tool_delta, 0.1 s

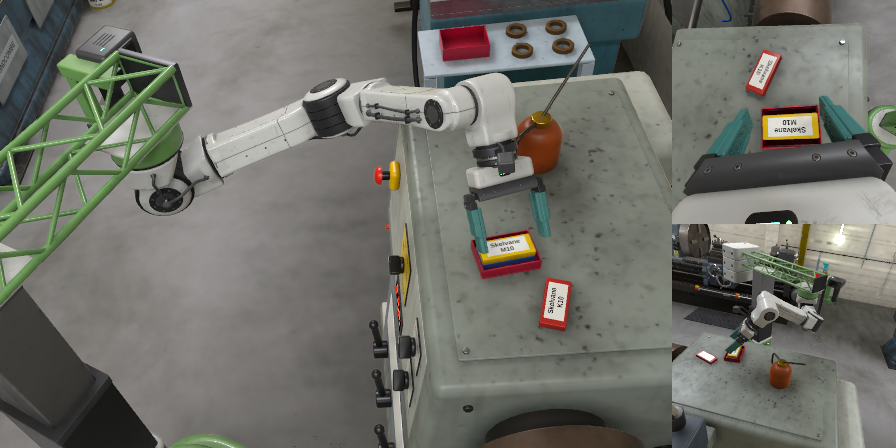R 187 873 699, 15 77 -62, -97 0 -24, 94. Camera 943, -9 75 65, 99 11 0

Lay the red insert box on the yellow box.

R512494511511500486500
